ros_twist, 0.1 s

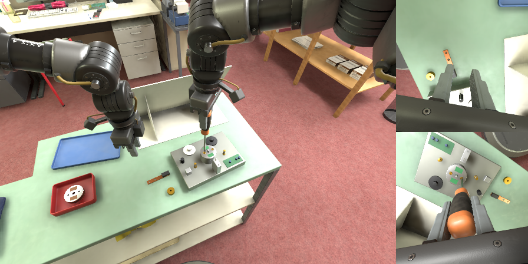R 527 -7 239, 0 0 -100, -93 37 0, 29. L 482 214 152, 0 0 -100, 100 0 0, 26. Base. Camera 128 3 648, 65 2 -76, 3 -100 0

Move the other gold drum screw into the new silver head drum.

right_twist: {linear: {x: 0.000, y: 0.000, z: 0.000}, angular: {x: -0.01, y: 0.00, z: 2.21}}
right_gripper: {position: 0.000}
left_twist: {linear: {x: 0.000, y: 0.000, z: 0.000}, angular: {x: 0.00, y: 0.00, z: 0.00}}
left_gripper: {position: 0.026}
cmd_vel: {linear: {x: 0.000, y: 0.000}, angular: {z: 0.00}}
